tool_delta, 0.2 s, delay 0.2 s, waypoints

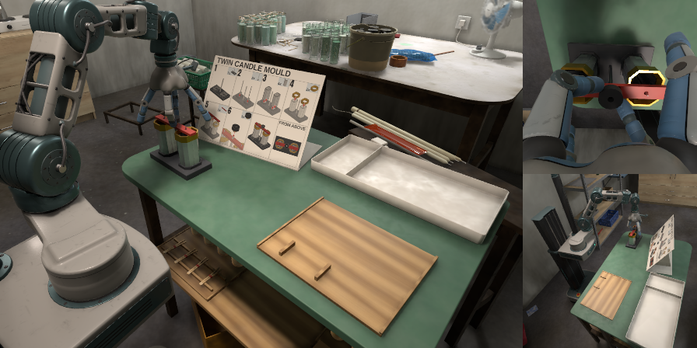R -260 442 969, 0 100 0, 7 0 -100, 31, tips 0 -24 157, 98 0 156, 0 26 158, -98 0 156. Base. Camera 602, 0 55 83, 100 0 0

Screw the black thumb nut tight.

R501501501500500398512t500494500i521500486m500505499r479500486 B500500500
